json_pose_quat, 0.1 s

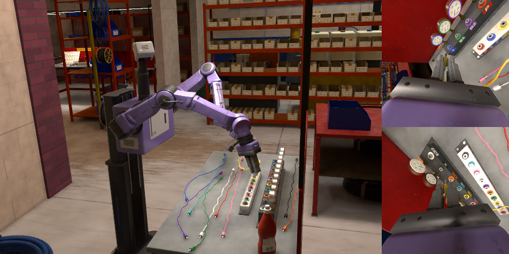R 694 -178 197, 33 -6 -94, -85 41 -32, 13. L 568 222 186, 78 21 -59, -46 -44 -77, 13. Base. Camera 1113 -1666 859, -42 86 -29, 91 42 -5
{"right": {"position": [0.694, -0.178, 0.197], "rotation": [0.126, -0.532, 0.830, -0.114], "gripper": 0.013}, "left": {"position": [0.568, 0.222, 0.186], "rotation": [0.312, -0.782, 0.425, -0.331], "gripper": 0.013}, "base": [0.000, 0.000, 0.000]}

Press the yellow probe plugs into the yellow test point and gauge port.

{"right": {"position": [0.698, -0.162, 0.210], "rotation": [0.158, -0.498, 0.847, -0.095], "gripper": 0.000}, "left": {"position": [0.572, 0.204, 0.196], "rotation": [0.338, -0.721, 0.513, -0.320], "gripper": 0.000}}
